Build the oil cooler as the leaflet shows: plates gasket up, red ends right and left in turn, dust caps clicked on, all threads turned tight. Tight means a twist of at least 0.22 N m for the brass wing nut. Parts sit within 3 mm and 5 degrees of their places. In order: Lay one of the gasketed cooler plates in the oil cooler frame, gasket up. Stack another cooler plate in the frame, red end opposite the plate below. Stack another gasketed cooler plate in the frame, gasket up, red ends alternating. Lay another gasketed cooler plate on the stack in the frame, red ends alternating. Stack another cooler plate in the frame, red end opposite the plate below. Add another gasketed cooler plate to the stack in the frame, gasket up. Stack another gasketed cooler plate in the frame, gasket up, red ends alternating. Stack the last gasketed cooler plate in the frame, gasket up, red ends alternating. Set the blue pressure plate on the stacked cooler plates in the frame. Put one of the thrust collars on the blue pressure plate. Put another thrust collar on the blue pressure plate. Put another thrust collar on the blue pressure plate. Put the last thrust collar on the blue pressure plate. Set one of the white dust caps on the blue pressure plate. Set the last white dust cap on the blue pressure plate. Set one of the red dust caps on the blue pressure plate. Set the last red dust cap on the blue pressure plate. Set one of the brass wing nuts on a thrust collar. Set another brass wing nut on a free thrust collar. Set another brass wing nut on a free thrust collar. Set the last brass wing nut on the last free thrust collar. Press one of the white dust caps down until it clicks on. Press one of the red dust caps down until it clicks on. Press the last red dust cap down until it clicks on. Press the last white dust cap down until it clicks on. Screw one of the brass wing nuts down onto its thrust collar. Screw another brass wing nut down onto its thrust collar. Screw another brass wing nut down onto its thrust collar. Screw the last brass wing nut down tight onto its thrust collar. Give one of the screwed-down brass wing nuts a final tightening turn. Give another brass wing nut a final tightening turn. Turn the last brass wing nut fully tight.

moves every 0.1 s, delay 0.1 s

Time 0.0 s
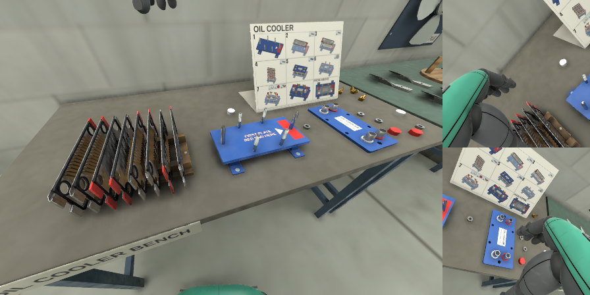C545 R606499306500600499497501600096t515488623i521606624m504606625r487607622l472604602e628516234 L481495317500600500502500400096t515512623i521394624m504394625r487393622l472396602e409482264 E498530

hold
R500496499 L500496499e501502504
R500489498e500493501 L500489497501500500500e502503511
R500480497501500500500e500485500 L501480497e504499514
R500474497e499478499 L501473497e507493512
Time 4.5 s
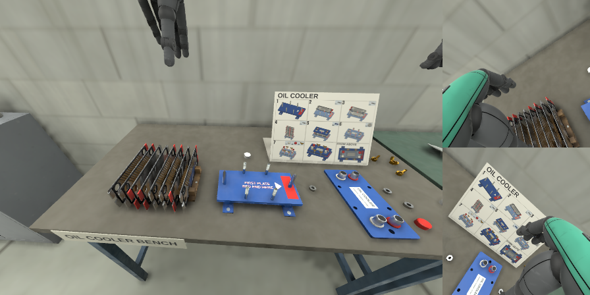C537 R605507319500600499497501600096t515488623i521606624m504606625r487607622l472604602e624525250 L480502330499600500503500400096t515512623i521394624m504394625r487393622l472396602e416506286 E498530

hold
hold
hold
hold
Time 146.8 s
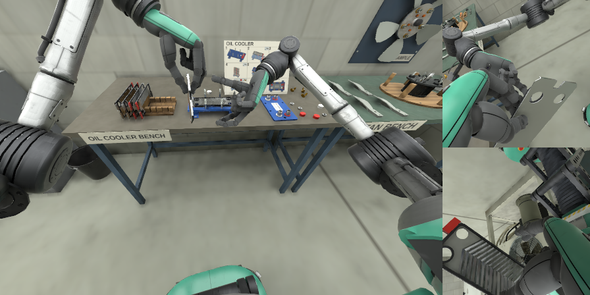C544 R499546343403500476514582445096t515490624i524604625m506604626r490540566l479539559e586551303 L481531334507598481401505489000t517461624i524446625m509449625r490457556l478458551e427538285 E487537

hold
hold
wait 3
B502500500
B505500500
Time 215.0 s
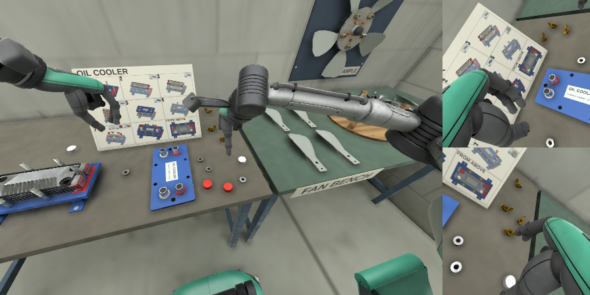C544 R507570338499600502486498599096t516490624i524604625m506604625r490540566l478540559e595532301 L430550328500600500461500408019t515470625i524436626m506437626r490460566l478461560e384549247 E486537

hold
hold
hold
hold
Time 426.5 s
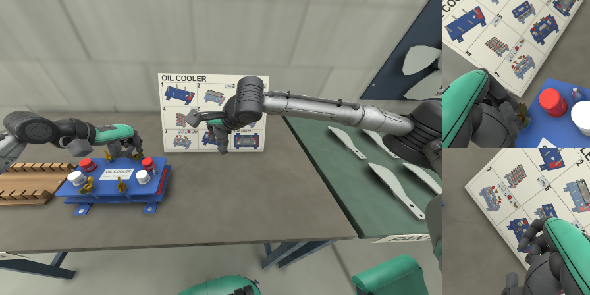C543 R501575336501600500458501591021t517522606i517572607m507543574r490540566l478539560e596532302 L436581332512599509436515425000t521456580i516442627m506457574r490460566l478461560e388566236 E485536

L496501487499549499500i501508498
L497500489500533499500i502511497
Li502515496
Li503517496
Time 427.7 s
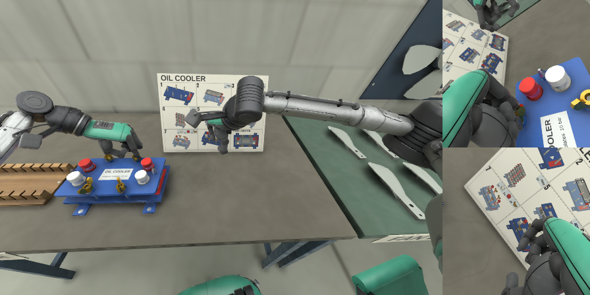C543 R500575336500600500458500591021t517522606i517572607m507543574r490540566l478539560e595532302 L434581329516599498402515486000t521456580i515441627m506457574r490460566l478461560e394563252 E485536

L490500496499517500500i505527490
Li505528489
L491500494500501501500
hold
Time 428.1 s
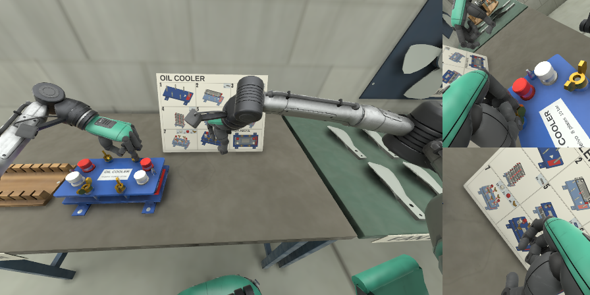C543 R500575336500600500458500591021t517522606i517572607m507543574r490540566l478539560e595532302 L434581329516599496401516501000t521456580i515442627m506457574r490460566l478461560e396561256 E485536

L492500495
L502499497499503500500i505528489
L515498500499506500500
L515497500i505525489
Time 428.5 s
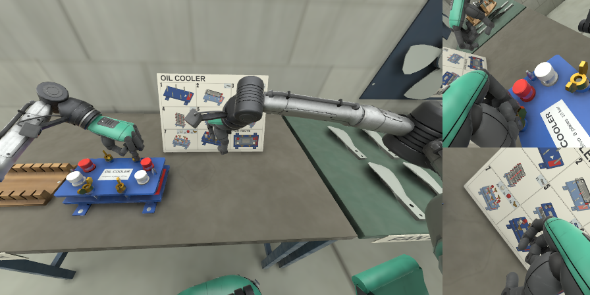C543 R500575336500600500458501591021t517522606i517572607m507543574r490540566l478539560e595532302 L438581330515599495401516505000t521456580i517453624m506457574r490460566l478461560e399561258 E485536

L507497498i504521490
L497498496i504517491
L490499496
L485500496i503512494
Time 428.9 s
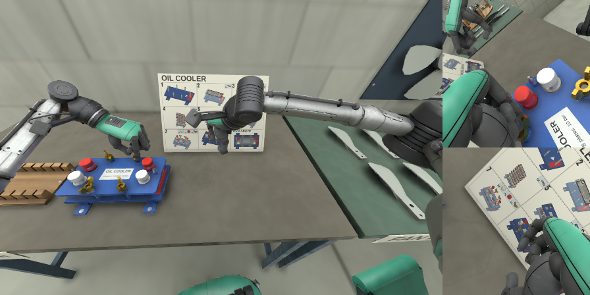C543 R500575336500600500458500591021t517522606i517572607m507543574r490540566l478539560e595532302 L439581330515599495401516506000t521457581i518458623m506457574r490460566l478461560e399561259 E485536

L482500495500501501500
L481501495500502501500i503514493
L481501496500504501500i503517493
L483502496i504520491
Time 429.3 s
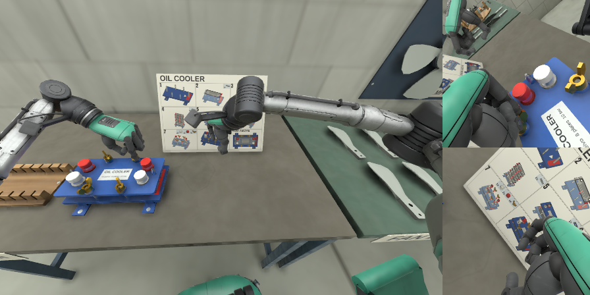C543 R500575336500600500458500591021t517522606i517572607m507543574r490540566l478539560e595533302 L435580329515599495402516509000t521456580i516447626m506457574r490460566l478461560e398560258 E485536

L487502496499502501500i504523491
hold
Li505527490
Li505528489
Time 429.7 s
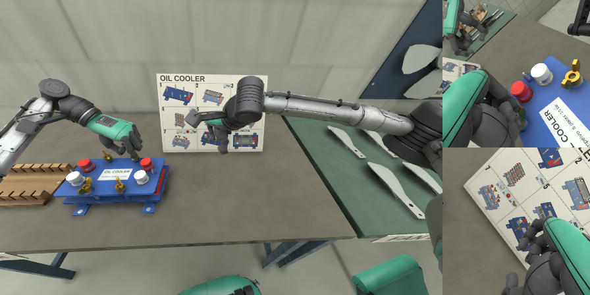C543 R500575336500600500458500591021t517522606i517572607m507543574r490540566l478539560e595533302 L434580329515599495402515511000t521456580i516442627m506457574r490460566l478461560e398560259 E485536

L488503496i505529489
L485503497i506529488
L484503497499503500500i506530488e497494501
L484503498499507500500e498490504
Li506533487
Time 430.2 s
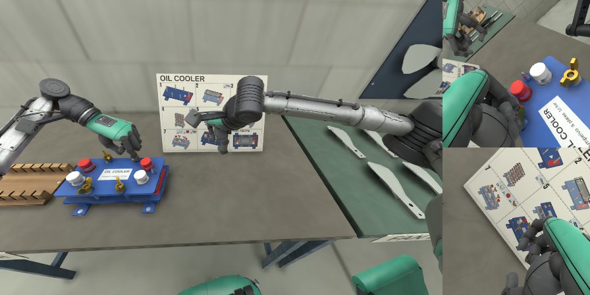C543 R500574336500600500458500591021t517522606i517572607m507543574r490540566l478539560e594533302 L433580330515599494403516516000t521456580i515439628m506457574r490460566l478461560e398557261 E485536

L486502497500502501500
hold
hold
L501502499
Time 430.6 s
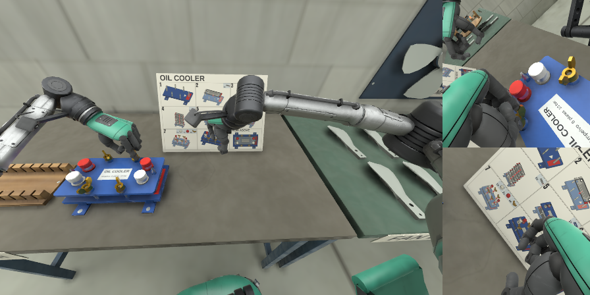C543 R500574336500600500458500591021t517522606i517572607m507543574r490540566l478539560e594532302 L433580330515599494403516518000t521456580i515439628m506457574r490460566l478461560e398557261 E485536

L514500501
L512493501i506530487
L500485497500498500500i505524487
L484481482500485501500
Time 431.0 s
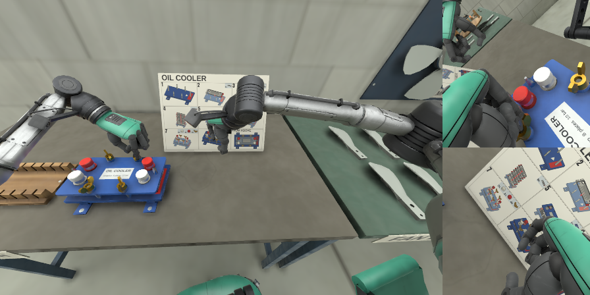C543 R500574336500600500458501591021t517522606i517572607m507543574r490540566l478539560e596532302 L439578330515599494403515517000t521457580i518457623m506457574r490460566l478461560e400557262 E485536

L470484464500470501500i504519489
L464492454500463500500i500502499
L465500455500463499500i498489505e459494413
L471506462499468498500i498487506
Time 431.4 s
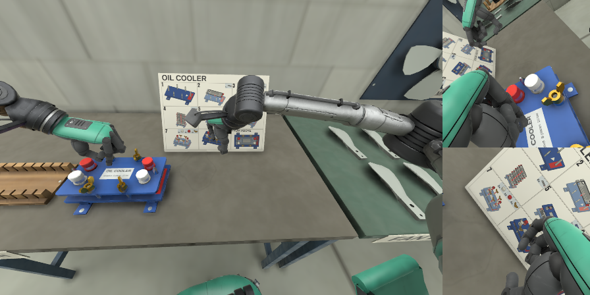C543 R501574336500600500458500591021t517522606i517572607m507543574r490540566l478539560e596533302 L426574315515599501406514470000t521457581i519462620m506457574r490460566l478461560e383559233 E485536

L479509471499474499500i499492503
L488512483499485499500i499494502
L495513493500494500500i499498501
L499514496i499500500
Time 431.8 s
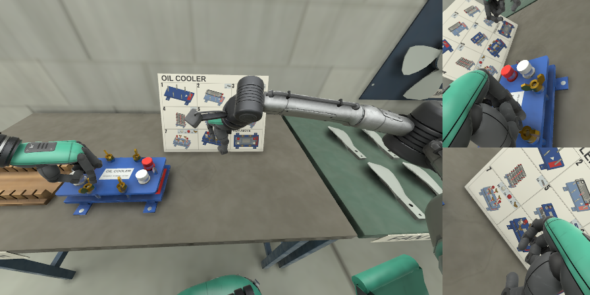C543 R500574336500600500458500591021t517522606i517572607m507543574r490540566l478539560e596533302 L420579306515599505416515447000t521456580i518453624m506457574r490460566l478461560e377552214 E485536

L500512494i500501500
L499506490i500499500
L496500488
L490498486
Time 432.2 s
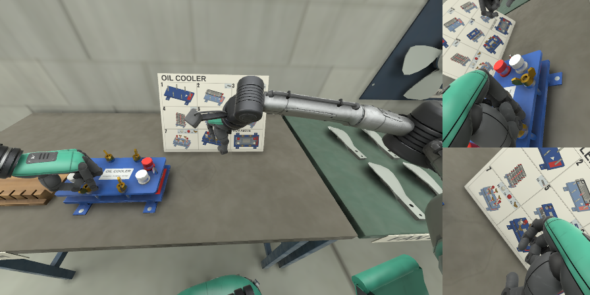C543 R500574336500600500458500591021t517522606i517572607m507543574r490540566l478539560e596533302 L419582303515599505416515447000t521456580i518454624m506457574r490460566l478461560e377548209 E485536

L484498487i500498501
L483499492i500498501
L483499498i500501500
L486500504
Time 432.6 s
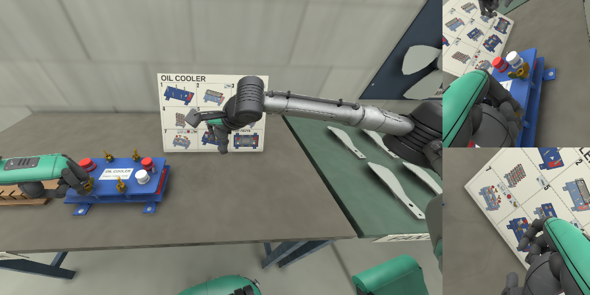C543 R500574336500600500458500591021t517522606i517572607m507543574r490540566l478539560e595533302 L413581299515599505416515448000t521456580i517446626m506457574r490460566l478461560e375541204 E485536

L489500511500499500500
L493500516i500506498
L496500519i500507498
L499500520i500505498
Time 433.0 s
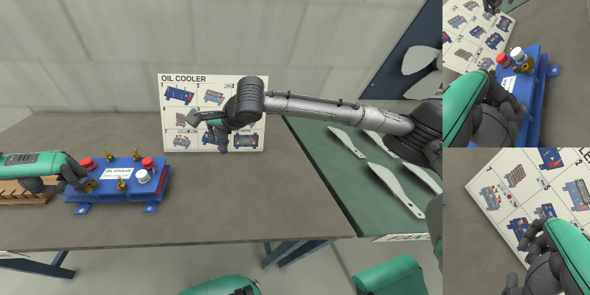C542 R500574337500600500458500591021t517522606i517572607m507543574r490540566l478539560e595533303 L412581303516599504416515448000t521456580i518455624m506457574r490460566l478461560e376549210 E485536

L499500520
L498500517i499499500
L497499513
Li498491504
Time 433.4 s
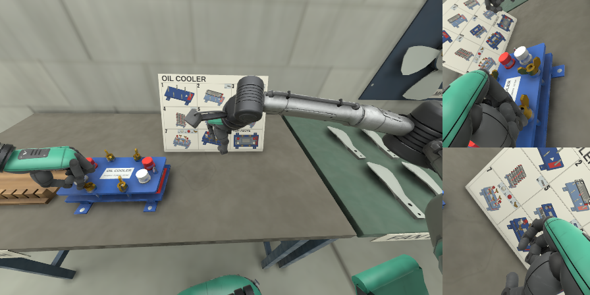C542 R500574337500600500458500591021t517522606i517572607m507543574r490540566l478539560e595533303 L413582307515599504416515447000t521456580i520466618m506457574r490460566l478461560e377552214 E485536

Li497489505
Li497488506
Li496485507
Li496484507
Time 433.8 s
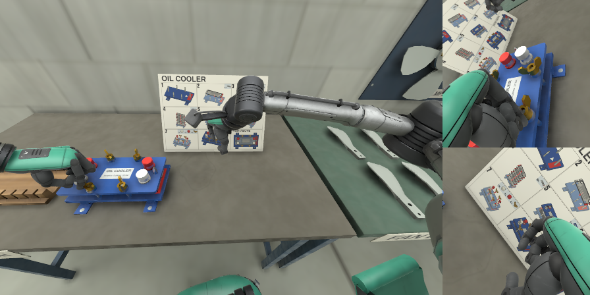C542 R500574337500600500458500591021t517522606i517572607m507543574r490540566l478539560e595533303 L413582307515599504416515447000t521457580i520465618m506457574r490460566l478461560e377552214 E485536

Li496483507
L496498509i495481507
L497497508i495480508
L498497508i495478508
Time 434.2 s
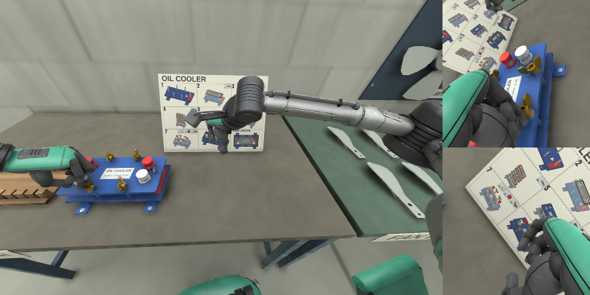C542 R500574337500600500458500591021t517522606i517572607m507543574r490540566l478539560e595533303 L413582306515599504416515447000t521456580i519464619m506457574r490460566l478461560e377552214 E485536

L499497510i494475508
Li495478507
Li494475507
L502498510i494473507
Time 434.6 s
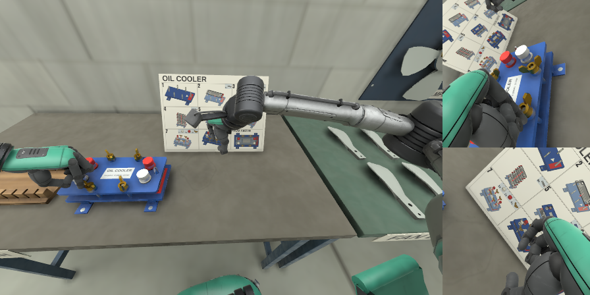C542 R501574337501600500458500591021t517522606i517572607m507543574r490540566l478539560e596533303 L413581307515599504416515447000t521457581i519461621m506457574r490460566l478461560e378552214 E485536

Li494472506
Li494471507
Li494470507
Li493469507
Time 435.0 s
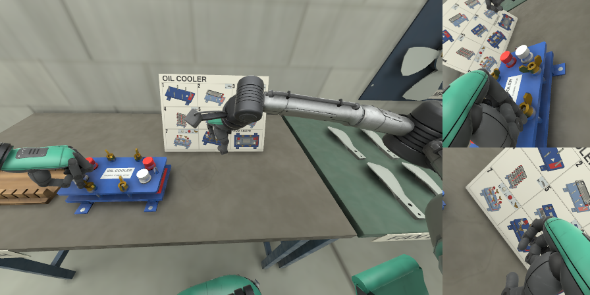C542 R501574337501600500458500591021t517522606i517572607m507543574r490540566l478539560e596533303 L413581307515599504416515447000t521457581i519461621m506457574r490460566l478461560e378552214 E485536

L502498511i493468507
L503499512i493467507
L504499512
L505499511i493466507
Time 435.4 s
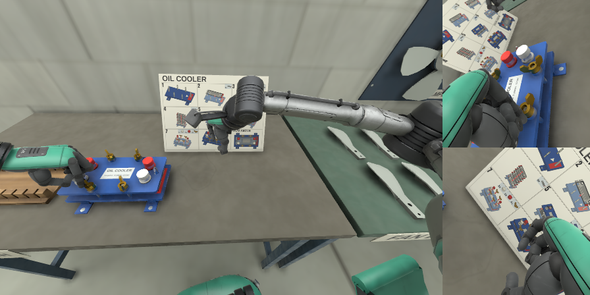C542 R501574337501600500458500591021t517522606i517572607m507543574r490540566l478539560e596533303 L413581307514599504416515447000t521457581i519461621m506457574r490460566l478461560e378552215 E485536

Li493465507
Li493464507
Li492463507
Li492462507
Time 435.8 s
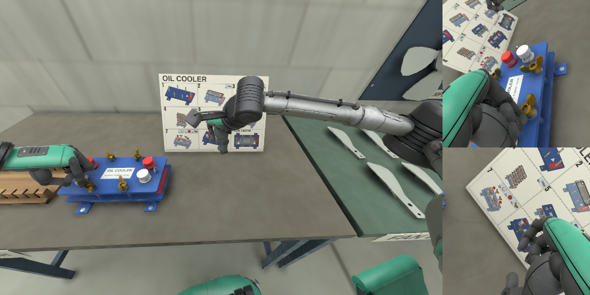C542 R501574337501600500458500591021t517522606i517572607m507543574r490540566l478539560e596533303 L413581307514599504416515447000t521457581i519461621m506457574r490460566l478461560e378552215 E485536

Li492461507
L505499510
L506499510i492461507
L507499511i492463507
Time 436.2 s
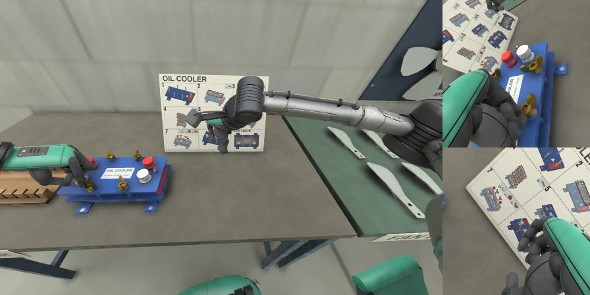C542 R501574337501600500458500591021t517522606i517572607m507543574r490540566l478539560e596533303 L413581307514599504416514447000t521457580i519461621m506457574r490460566l478461560e378552215 E485536

L508499511500500499500
L507499510i492462507
hold
hold
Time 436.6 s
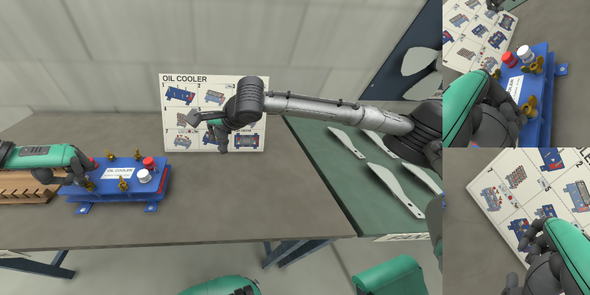C542 R501574337501600500458500591021t517522606i517572607m507543574r490540566l478539560e596533303 L413581308515599505416515448000t521456580i519461621m506457574r490460566l478461560e378553215 E485536

Li492463507
hold
L508499509
L509499509
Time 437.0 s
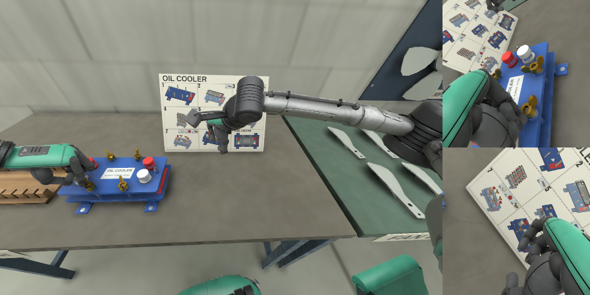C542 R501574337501600500458500591021t517522606i517572607m507543574r490540566l478539560e596533303 L413581308514599504416515447000t521456580i519461621m506457574r490460566l478461560e378553215 E485536

hold
L509499509i492461507
hold
hold
L509499510
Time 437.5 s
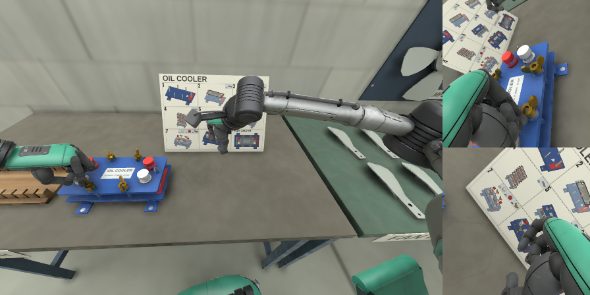C542 R501574337501600500458500591021t517522606i517572607m507543574r490540566l478539560e596533303 L413581308514599504416515447000t521457580i519462621m506457574r490460566l478461560e379553215 E485536

hold
hold
L498499499
L488498490
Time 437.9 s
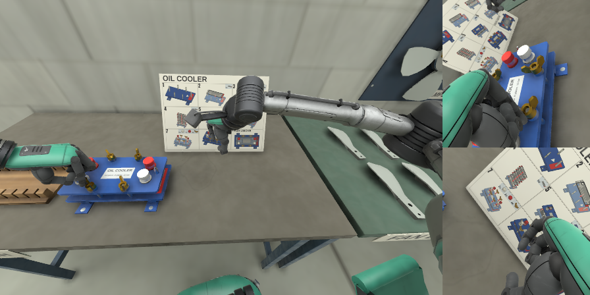C542 R501574337501600500458500591021t517522606i517572607m507543574r490540566l478539560e596533303 L413581308515599505416515448000t521457580i519461621m506457574r490460566l478461560e378552214 E485536

L490499491i493463505
L497500499i494471501
L504500505i496480500
L508501510i496483500
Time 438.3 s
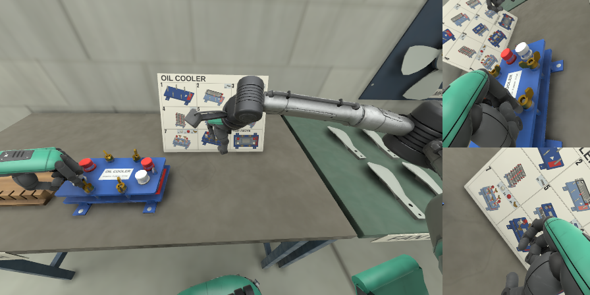C543 R501574336500600500458500591021t517522606i517572607m507543574r490540566l478539560e596533302 L409581304515599504416515447000t521456580i515440628m506457574r490460566l478461560e377549210 E485536

L510501512i496484500
L511501513i496484501
L510501513i496482502
L509501512
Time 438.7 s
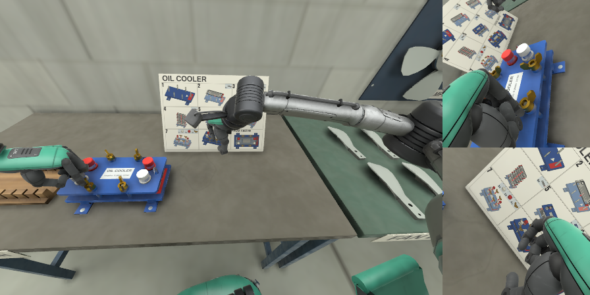C542 R501574337501600500458500591021t517522606i517572607m507543574r490540566l478539560e596533303 L411581307515599504416515447000t521456580i517450625m506457574r490460566l478461560e378552214 E485536

L508500511i495476503
hold
hold
Li494471505
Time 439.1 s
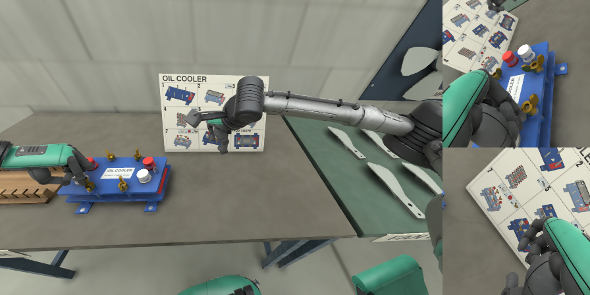C542 R501574337501600500458500591021t517522606i517572607m507543574r490540566l478539560e596533303 L412581308515599504416515448000t521456580i518456623m506457574r490460566l478461560e378553215 E485536

Li494470505
hold
L505500508i494469505
L508500509i494468505
L511500509i494467505
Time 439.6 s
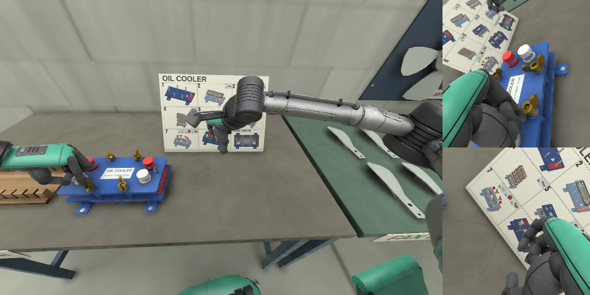C542 R501574337501600500458500591021t517522606i517572607m507543574r490540566l478539560e596533303 L412581308515599504416515447000t521456580i518457623m506457574r490460566l478461560e378553215 E485536

L513500509
L513500509
Li493465506
hold
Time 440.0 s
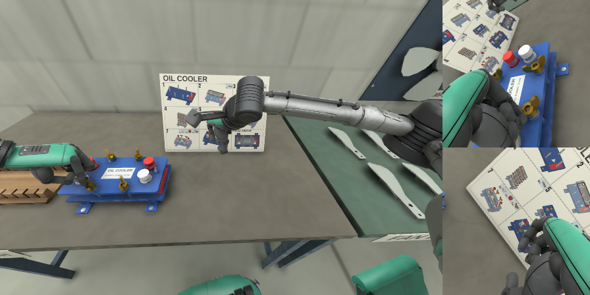C542 R501574337501600500458500591021t517522606i517572607m507543574r490540566l478539560e597533303 L413581308515599505416515447000t521457580i519460621m506457574r490460566l478461560e379553216 E485536

Li493463506
hold
Li493463507
L511500509
L510500510
Li493463507
Li493463508
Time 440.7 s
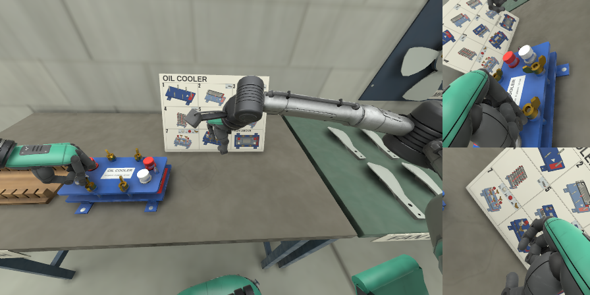C542 R501574337501600500458500591021t517522606i517572607m507543574r490540566l478539560e596533303 L413581309515599504416515447000t521457580i519462621m506457574r490460566l478461560e379554216 E485536

hold
hold
Li492460508
L510500508
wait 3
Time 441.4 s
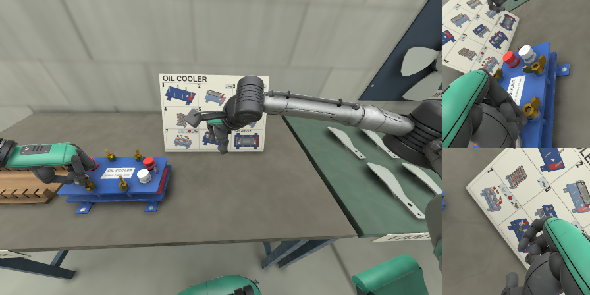C542 R501574337501600500458500591021t517522606i517572607m507543574r490540566l478539560e597533303 L414581308515599504416515447000t521457580i519462620m506457574r490460566l478461560e379554216 E485536

hold
L510500509
hold
hold
L509500509
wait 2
L499499498
L490497488
L493491490i493463505
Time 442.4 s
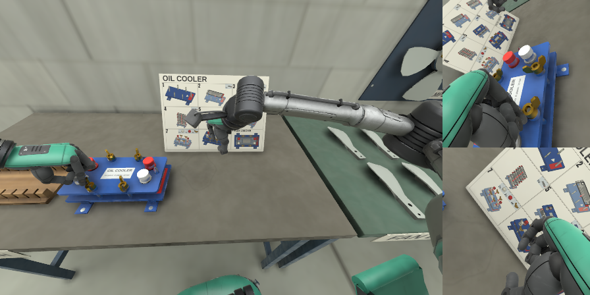C543 R501574336501600500458500591021t517522606i517572607m507543574r490540566l478539560e596533303 L411581306515599505417515447000t521456580i517451625m506457574r490460566l478461560e378550212 E485536

L504484497500499500500i495471501
L529480503500494500500i496479501
L553481507500489500500i496481501
L563491507500487500500i499496500
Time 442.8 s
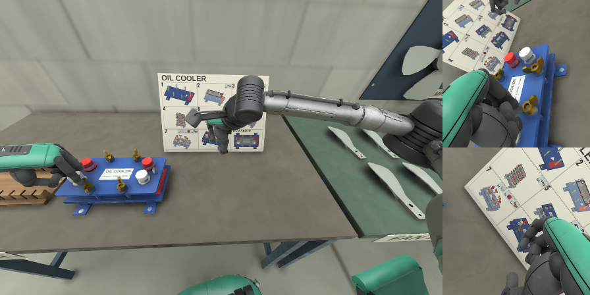C543 R501574336501600500458500591021t517522606i517572607m507543574r490540566l478539560e596533302 L416575305514599505420515442000t521456580i514430629m506457574r490460566l478461560e377548211 E485536

L557500507500487499500i503519498e501506509
L545507505500489499500i503522497
L534509503501492499500i502515497
L520511501501495499500i501508498
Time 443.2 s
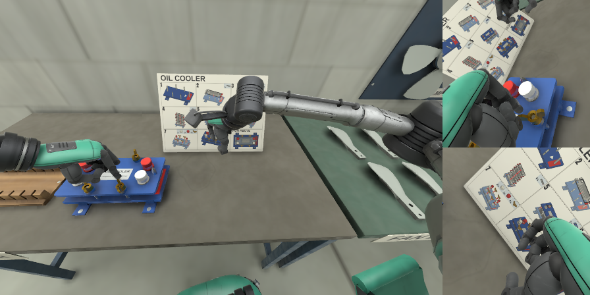C543 R501574336500600500458500591021t517522606i517572607m507543574r490540566l478539560e595532302 L437576307513599507431514429000t521456580i516447626m506457574r490460566l478461560e377552215 E485536

L509512500
L503513497
L501512493
L499506489
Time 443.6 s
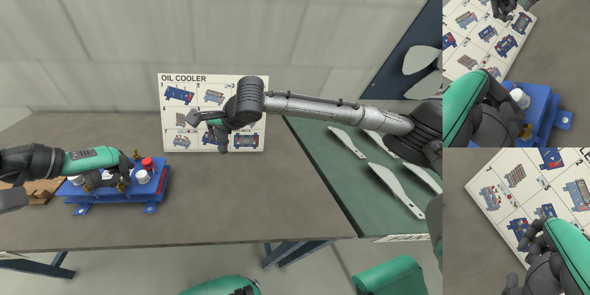C543 R500574336500600500458500591021t517522606i517572607m507543574r490540566l478539560e596532302 L441581306514599508433515427000t521456580i517452625m506457574r490460566l478461560e377552213 E485536

L496500487
L492498488
L488499490
L485497495500504500500
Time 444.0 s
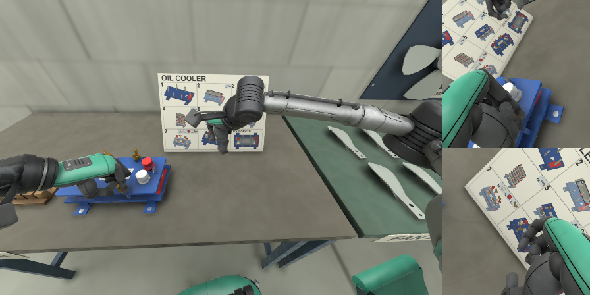C543 R500574336500600500458500591021t517522606i517572607m507543574r490540566l478539560e596533302 L439582302514599508433515428000t521456580i517450625m506457574r490460566l478461560e376543206 E485536

L484495500500509500500
L485496506500518500500i501504499
L487498511500526501500
L493500515500528500500i501503499
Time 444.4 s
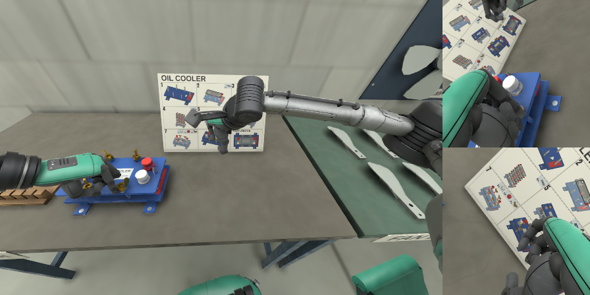C543 R500574336500600500458500591021t517522606i517572607m507543574r490540566l478539560e595533302 L433581302515599506421515441000t521456580i517451625m506457574r490460566l478461560e377551212 E485536

L499500515500525500500i500502499
L503500512500518501500
L504499509500511501500i499500500
L502499508i499499501
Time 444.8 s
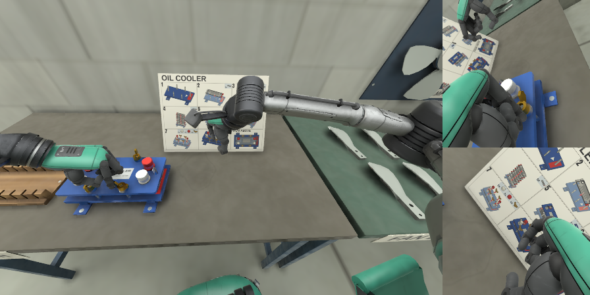C543 R500574336500600500458500591021t517522606i517572607m507543574r490540566l478539560e596533302 L432581306516599500406515469000t521457581i518458622m506457574r490460566l478461560e381560225 E485536

Li499497501
Li499495502
Li498493503
L499499507501498500500i498491504
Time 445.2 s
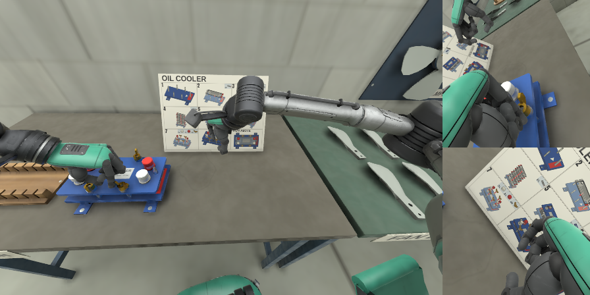C543 R500574336500600500458500591021t517522606i517572607m507543574r490540566l478539560e595533303 L433581306516599500406515471000t521457580i519462620m506457574r490460566l478461560e382560226 E485536

L498499508501493500500i498491504
L498499509500488500500i497488505
L498499509500490500500i497486505
Li497485505
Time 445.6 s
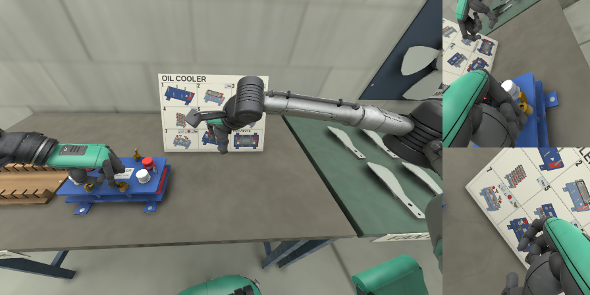C542 R500574337500600500458500591021t517522606i517572607m507543574r490540566l478539560e595533303 L433581307516599501409515461000t521457580i519461621m506457574r490460566l478461560e380559223 E485536

Li497486505
L499499510i497485505
L499499508i497484505
L496498500i496482505
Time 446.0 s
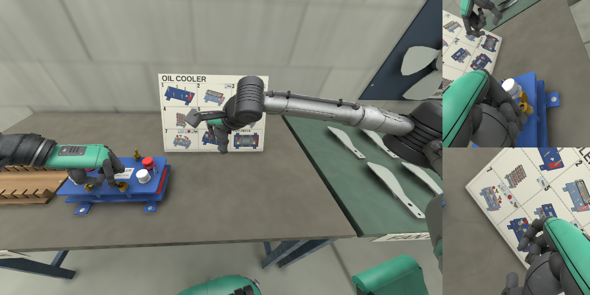C542 R500574337500600500458500591021t517522606i517572607m507543574r490540566l478539560e596533303 L432581307516599502410515460000t521457581i519460622m506457574r490460566l478461560e380558223 E485536

L494496493i496481505
L496490493i496483504
L498484500500498500500i497484503
L491483524500490500500
